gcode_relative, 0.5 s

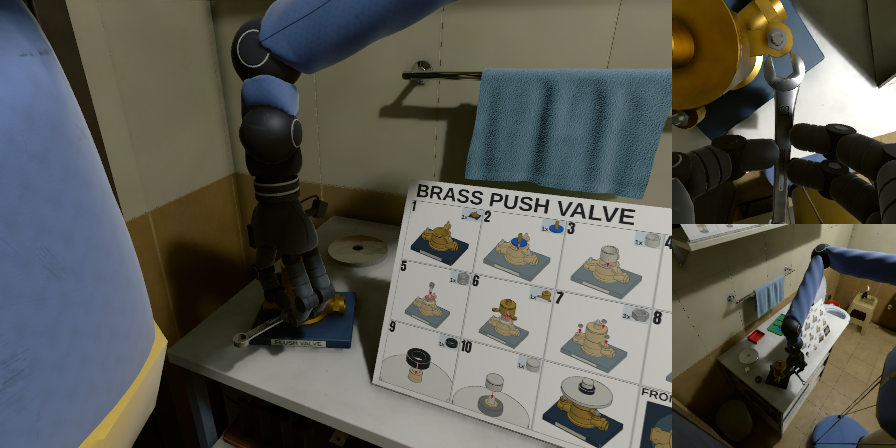R 534 -5 890, -5 -4 -100, -42 -91 6, 6, tips 0 -15 159, 15 13 161, -15 13 161. Camera 69 -281 1276, 84 36 -42, 37 -93 -4

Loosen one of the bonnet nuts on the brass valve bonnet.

G91 G1 X4.2 Y4.9 Z-2.9 A0.0 B0.0 C-3.9 S0.0
